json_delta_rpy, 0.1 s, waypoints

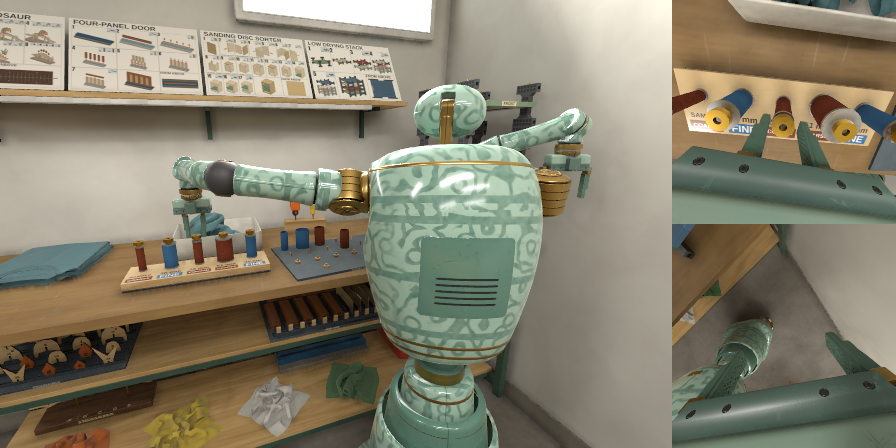R 319 -419 267, 0 0 -100, 0 -100 0, 110. L 264 755 138, 1 0 -100, 30 -95 0, 38. Base. Camera -737 209 445, 96 7 -26, 7 -100 -1

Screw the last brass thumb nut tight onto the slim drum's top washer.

{"right": {"position": {"x": -0.1, "y": 0.0, "z": -0.1}}, "left": {"position": {"x": -0.1, "y": -0.2, "z": -0.3}, "rotation": {"roll": 0.0, "pitch": 0.1, "yaw": 28.2}}, "base": {"forward": 0.2, "left": -0.2, "turn_left": 0.0}}
